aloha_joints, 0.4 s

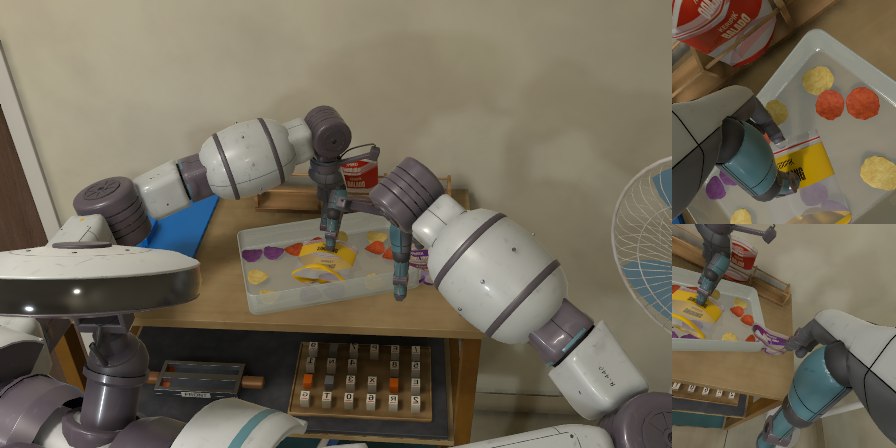R joints 117 60 -56 128 -112 97 -120, 656 -226 188, 0 0 -100, 100 0 0, 119, tips 21 -14 152, 30 130 154, 6 130 155. L joints 123 18 -78 68 80 -104 67, 841 12 51, -58 -12 -80, -75 -31 59, 23, tips 21 -28 153, 23 -88 155, 9 -54 93. Torso joints 284. Camera -256 -485 947, 75 33 -58, 38 -93 -4
[2.142, 0.320, -1.355, 1.191, 1.398, -1.810, 1.172, 0.20, 0.021, -0.028, 0.153, 0.023, -0.088, 0.155, 0.009, -0.054, 0.093, 2.036, 1.045, -0.974, 2.229, -1.949, 1.691, -2.099, 1.00, 0.021, -0.014, 0.152, 0.030, 0.130, 0.154, 0.006, 0.130, 0.155, 0.284]

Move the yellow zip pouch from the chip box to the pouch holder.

[2.149, 0.314, -1.367, 1.173, 1.427, -1.816, 1.164, 0.20, 0.021, -0.028, 0.154, 0.023, -0.089, 0.155, 0.009, -0.055, 0.093, 2.035, 1.045, -0.975, 2.229, -1.949, 1.690, -2.099, 1.00, 0.021, -0.014, 0.152, 0.030, 0.130, 0.154, 0.006, 0.130, 0.155, 0.284]
